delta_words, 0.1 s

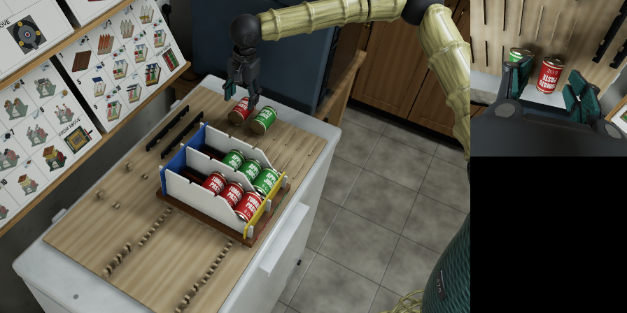R 55 912 1038, 0 100 0, -86 0 51, 67. Camera 1884, 3 75 66, 100 -4 0

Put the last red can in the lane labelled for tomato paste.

R right 5 down 10 away 22 tipaway 1
